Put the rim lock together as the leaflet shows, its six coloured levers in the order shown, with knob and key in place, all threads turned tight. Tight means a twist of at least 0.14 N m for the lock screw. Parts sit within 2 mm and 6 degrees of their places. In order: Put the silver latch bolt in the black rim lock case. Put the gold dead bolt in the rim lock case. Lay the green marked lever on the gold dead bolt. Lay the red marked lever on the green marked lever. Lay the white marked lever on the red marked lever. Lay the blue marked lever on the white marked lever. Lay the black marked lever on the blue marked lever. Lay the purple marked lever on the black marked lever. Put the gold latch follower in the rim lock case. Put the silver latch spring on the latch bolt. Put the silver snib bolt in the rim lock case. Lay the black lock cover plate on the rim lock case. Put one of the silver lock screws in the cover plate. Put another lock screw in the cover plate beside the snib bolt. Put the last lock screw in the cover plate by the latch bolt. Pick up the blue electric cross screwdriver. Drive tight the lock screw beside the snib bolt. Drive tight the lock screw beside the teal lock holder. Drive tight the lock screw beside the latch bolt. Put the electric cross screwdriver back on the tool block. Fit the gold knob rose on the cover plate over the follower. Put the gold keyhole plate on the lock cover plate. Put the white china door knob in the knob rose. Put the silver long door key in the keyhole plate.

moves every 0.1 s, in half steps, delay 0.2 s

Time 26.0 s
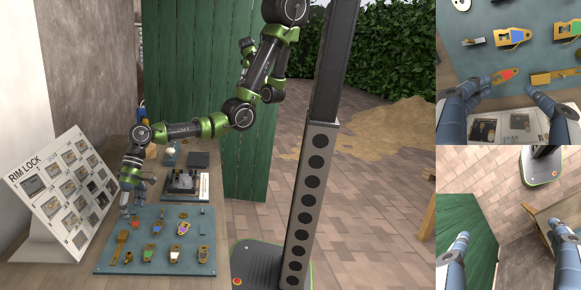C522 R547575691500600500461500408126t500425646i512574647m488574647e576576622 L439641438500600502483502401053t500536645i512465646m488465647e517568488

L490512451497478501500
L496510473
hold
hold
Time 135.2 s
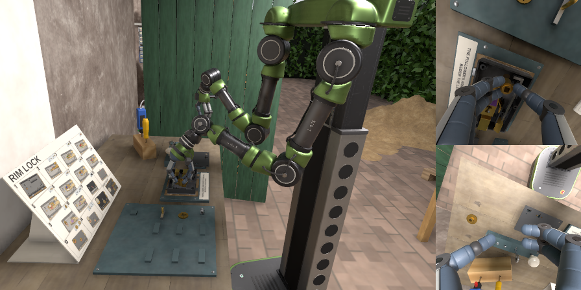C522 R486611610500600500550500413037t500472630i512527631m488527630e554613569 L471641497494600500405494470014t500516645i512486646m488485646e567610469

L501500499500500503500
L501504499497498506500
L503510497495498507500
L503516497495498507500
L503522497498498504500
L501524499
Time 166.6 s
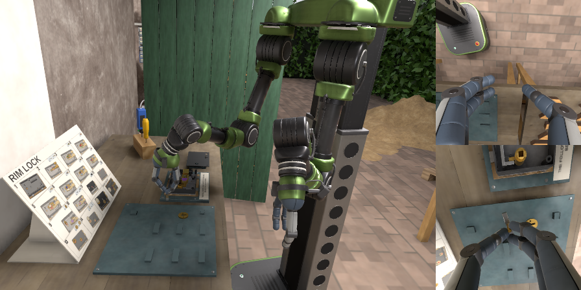C522 R465634470500600500600500499000t500493645i512509647m488505645e536605536 L546611384500600501499501400045t500532645i512469646m488470647e585613453

R535500622500510500500
R535500622500512500500i500493497
R537498623501512499500t500504499
R537498623501510499500
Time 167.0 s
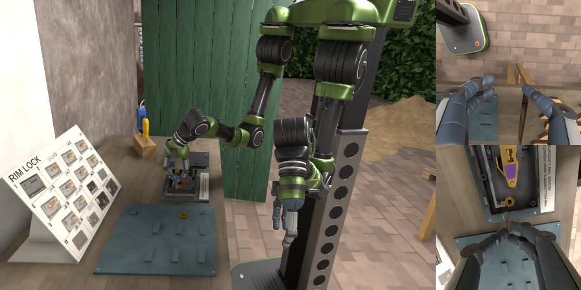C522 R471634491500600500600500493000t500493645i512509647m488505645e545610550 L546611384500600501499501400045t500532645i512469646m488470647e585613453

R537500621501510499500
R537502618500510500500
R534504612500510500500
R527510592500508500500
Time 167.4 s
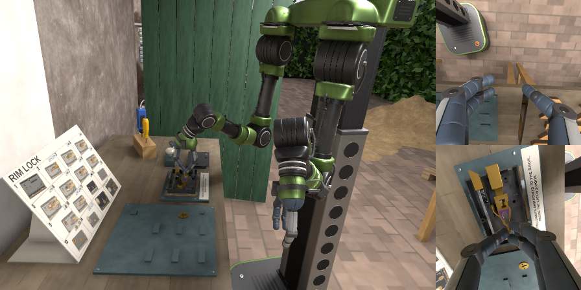C522 R477634512501600500599499487000t500493646i512509647m488505645e556613562 L546611384500600500499500400045t500532645i512469646m488470647e585613453

R521518568
R512520540501504499500
R506520519
hold
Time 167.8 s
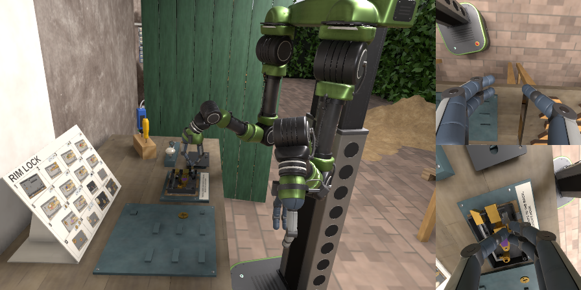C522 R481636527501600499598499482000t500493646i512509647m488505645e565613569 L546611384500600500499500400045t500532645i512469646m488470647e585613453

R503506503
hold
hold
hold
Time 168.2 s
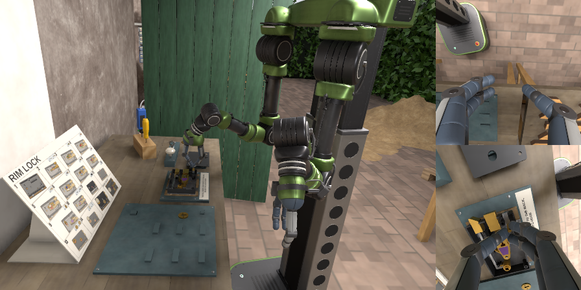C522 R481638528501600500598499481000t500493646i512509647m488505645e566613569 L546611384500600500499500400045t500532645i512469646m488470647e585613453

hold
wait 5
R501500501499500499500
R499502501499502496500
R499504501499502493500
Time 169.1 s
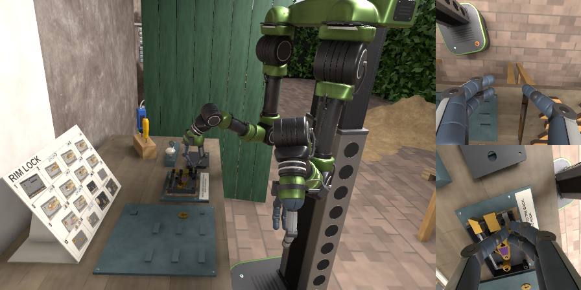C522 R481638528501600500598499481000t500493646i512509647m488505645e566613569 L546611384500600500499500400045t500532645i512469646m488470647e585613453

R499506501499502493500
R499506501497502494500
R500508503
R501506501
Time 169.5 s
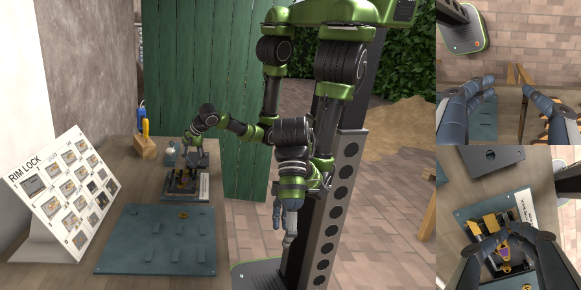C522 R481639528505600499598495480000t500493646i512509647m488505645e564613568 L546611384500600500499500400045t500532645i512469646m488470647e585613453

hold
R501502501
hold
hold
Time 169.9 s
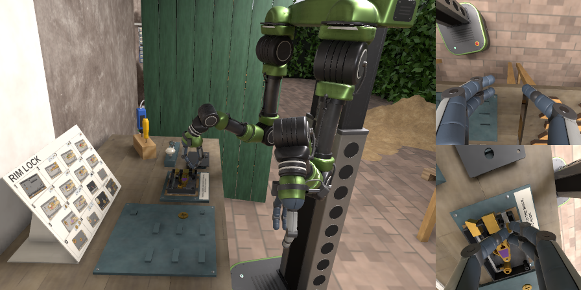C522 R481640528506600498598494480000t500493646i512509647m488505645e564613568 L546611384500600500499500400045t500532645i512469646m488470647e585613453

hold
hold
hold
R501498501
R501494501
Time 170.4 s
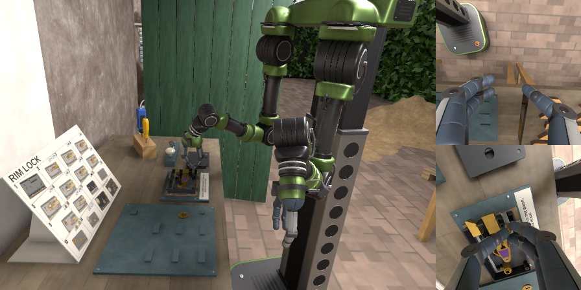C522 R481640528506600498598494480000t500493646i512509647m488505645e564613568 L546611384500600500499500400045t500532645i512469646m488470647e585613453

R501492501
R501492501t500503499i500494498
R501494501
hold
